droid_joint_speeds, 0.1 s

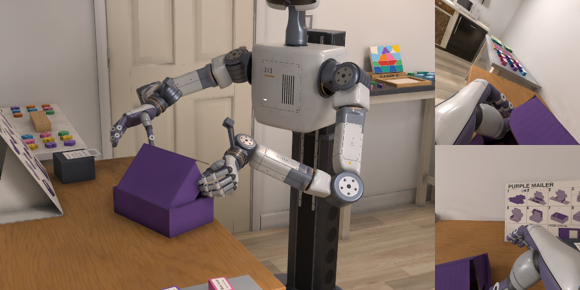R joints 56 51 -57 121 22 -71 110, 613 -170 994, 49 49 -72, 81 -56 17, 90, tips 15 -6 124, 21 99 126, 4 99 125, -12 99 121, -27 98 106. L joints 27 18 -46 110 -39 -81 140, 629 119 941, 91 -29 -29, -32 -95 -5, 0, tips 16 -35 124, 21 -50 125, 4 -49 124, -12 -53 121, -27 -49 109. Torso joints 649. Base. Camera 1713 1162 1493, -71 -64 -28, -67 74 0

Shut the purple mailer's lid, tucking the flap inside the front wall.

[0.56, -0.27, -0.07, -0.43, 0.82, -0.23, -0.90, 0.06, 0.000, 0.000, 0.000, 0.000, 0.000, 0.000, 0.000, 0.000, 0.000, 0.000, 0.000, 0.000, 0.000, 0.000, 0.000, 0.00, 0.00, 0.00, 0.00, 0.00, 0.00, 0.00, 1.00, 0.000, 0.000, 0.000, 0.000, 0.000, 0.000, 0.000, 0.000, 0.000, 0.000, 0.000, 0.000, 0.000, 0.000, 0.000, 0.000, 0.000, 0.000, 0.00]
